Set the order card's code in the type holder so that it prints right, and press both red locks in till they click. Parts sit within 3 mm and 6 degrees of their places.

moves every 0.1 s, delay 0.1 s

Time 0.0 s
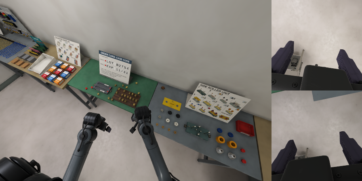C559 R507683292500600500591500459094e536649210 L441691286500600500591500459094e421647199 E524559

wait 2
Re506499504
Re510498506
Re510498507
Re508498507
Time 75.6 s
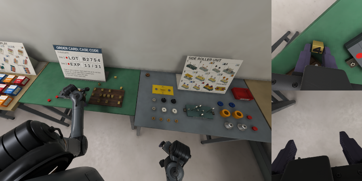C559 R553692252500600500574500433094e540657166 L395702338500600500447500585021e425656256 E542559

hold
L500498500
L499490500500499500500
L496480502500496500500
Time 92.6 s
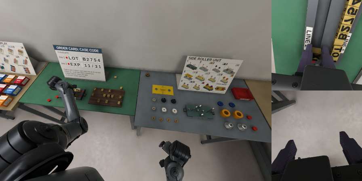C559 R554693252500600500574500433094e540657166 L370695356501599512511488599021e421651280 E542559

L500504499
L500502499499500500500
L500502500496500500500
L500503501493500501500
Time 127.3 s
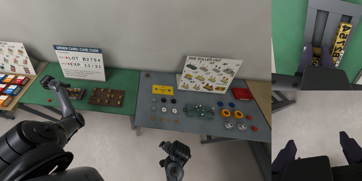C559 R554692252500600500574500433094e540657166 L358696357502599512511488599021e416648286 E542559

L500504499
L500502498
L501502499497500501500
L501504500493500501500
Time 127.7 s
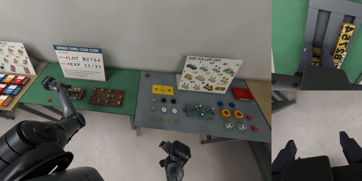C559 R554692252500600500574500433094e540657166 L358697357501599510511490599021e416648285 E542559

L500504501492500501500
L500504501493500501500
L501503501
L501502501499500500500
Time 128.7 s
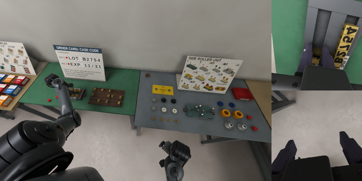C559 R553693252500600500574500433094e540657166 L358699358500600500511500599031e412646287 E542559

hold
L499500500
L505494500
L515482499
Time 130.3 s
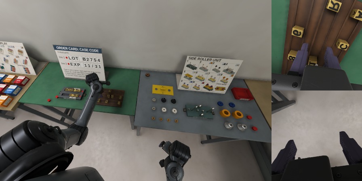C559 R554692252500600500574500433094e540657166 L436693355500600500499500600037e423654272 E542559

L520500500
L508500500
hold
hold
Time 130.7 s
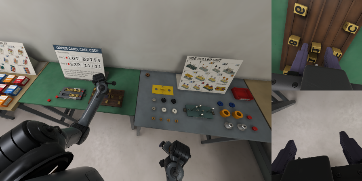C559 R553692252500600500574500433094e540657166 L441693355500600500498500600037e424654272 E542559

hold
L499505500500498500500
L499510500500496500500
L500513500
L500513500500498500500
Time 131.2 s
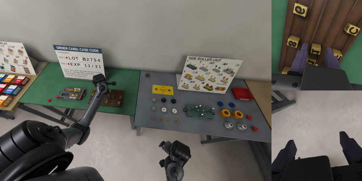C559 R553692252500600500574500433094e540657166 L441696355500600500494500600037e426654272 E542559

L500509500
L500505500500500500463
L500502500
L500501500
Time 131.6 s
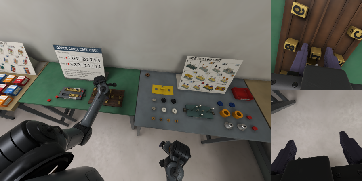C559 R553692252500600500574500433094e540657166 L441699355500600500493500600037e427655271 E542559

hold
hold
hold
hold
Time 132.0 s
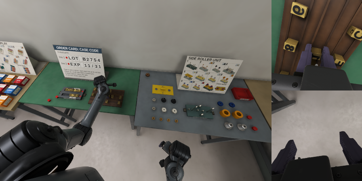C559 R553692252500600500574500433094e540657166 L441699355500600500493500600021e427655271 E542559

hold
L499498500
L495490501
L489482501501501500500
L472477501
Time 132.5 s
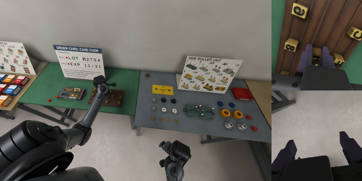C559 R554692252500600500574500433094e540657166 L440696355500600500493500600021e424654271 E542559

L456476501502502500500
L443485502502504500500
L438495502502504500500
L436500502502504500500
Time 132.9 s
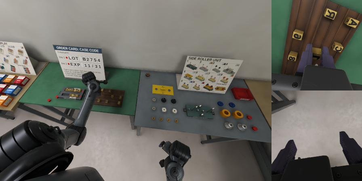C559 R553692252500600500574500433094e540657166 L419689356501600503498497600021e420654270 E542559

L435501502503504500500
L434501503503504501500
L435501503503504501500
L435504503503504501500
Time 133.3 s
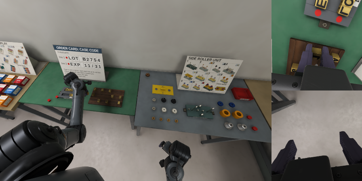C559 R553692252500600500574500433094e540657166 L387689357501600508505492600021e420653274 E542559

L435508503503503501500
L437508503502503501500
L442505502502504500500
L456502502502503500500
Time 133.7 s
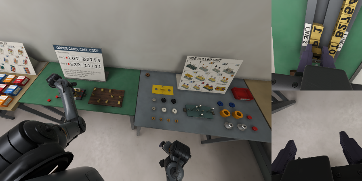C559 R553692252500600500574500433094e540657166 L363692357502599510509490599021e416648284 E542559

L472500502
L488500501501501501500
hold
hold
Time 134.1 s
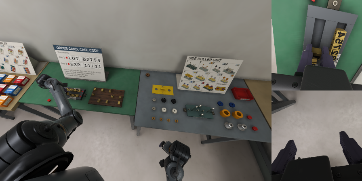C559 R553692252500600500574500433094e540657166 L353692358502599512512487599021e413646287 E542559

hold
L500505501
L502511501
L502511500
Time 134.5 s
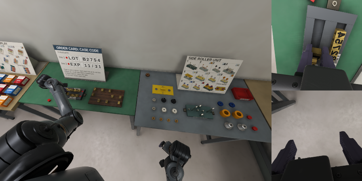C559 R553692252500600500574500433094e540657166 L353694358502599513512487599021e414646288 E542559

L501508499
L500504499
L500502499499500500500
L501502500496500500500
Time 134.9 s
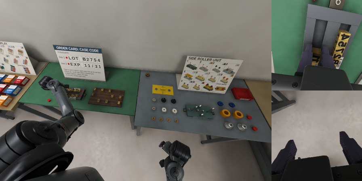C559 R553692252500600500574500433094e540657166 L354697358502599512512488599021e415646288 E542559

L500503501493500501500
L500503501492500501500
L501503501493500501500
L501504501
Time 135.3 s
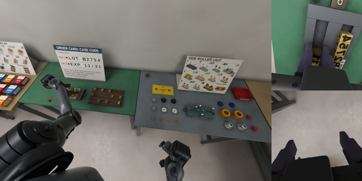C559 R553692252500600500574500433094e540657166 L354698358501600502512498599021e410644289 E542559

L500503500
hold
L500501500
hold
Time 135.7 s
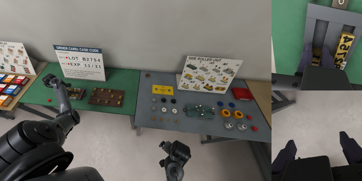C559 R553693252500600500574500433094e540657166 L354699358500600500512500599021e410644289 E542559

hold
L500501500500500500516
hold
hold
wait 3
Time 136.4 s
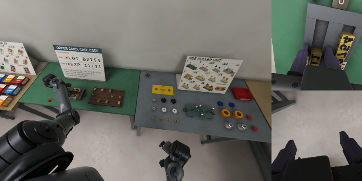C559 R553692252500600500574500433094e540657166 L354699358500600500512500599037e410644289 E542559

L505494500
L512484498
L525482495
L541488493
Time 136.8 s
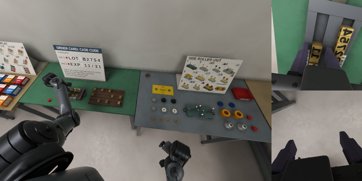C559 R553692252500600500574500433094e540657166 L359694357500600501512499599037e411646285 E542559

L553495491
L559499489
L560500489
L561500490
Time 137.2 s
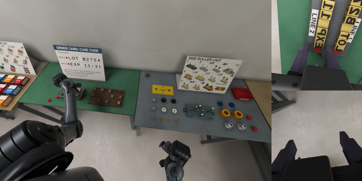C559 R553692252500600500574500433094e540657166 L384692353500600501512499599037e417652273 E542559

L561500490
L561500490499499499500
L560500489
L560500489
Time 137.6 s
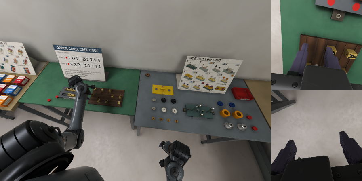C559 R553692252500600500574500433094e540657166 L410692348500600500511500599037e419655264 E542559

L561501490500500500500
L561501490
L561500490
L560501490
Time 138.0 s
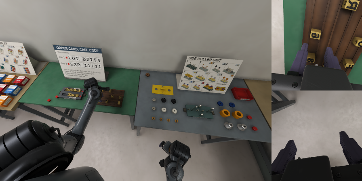C559 R553692252500600500574500433094e540657166 L437692344500600500511500599037e419655261 E542559

L558502490
L556501491
L546500493
L531500496
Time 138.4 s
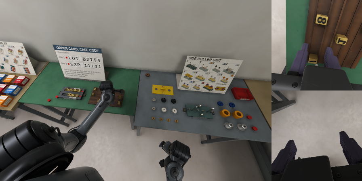C559 R554692252500600500574500433094e540657166 L461693340500600500511500599037e422655265 E542559

L516500498
L506500499
hold
hold
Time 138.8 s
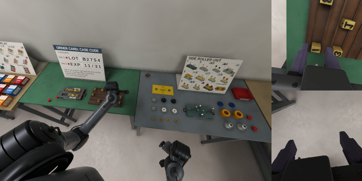C559 R553692252500600500574500433094e540657166 L465693339500600500511500599037e423655266 E542559

hold
L500505500500499500500
L500510500
L501513500
L501513499
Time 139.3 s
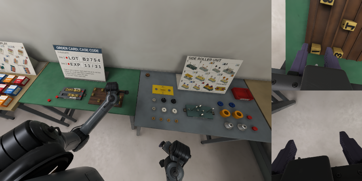C559 R553692252500600500574500433094e540657166 L465696339500600500510500599037e425656264 E542559

L500510500
L499506500500500500463
hold
hold
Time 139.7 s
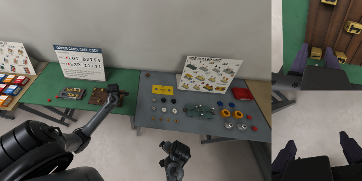C559 R553692252500600500574500433094e540657166 L465699339500600500510500599037e426656263 E542559

hold
L500500500
hold
L500499500
L500491500
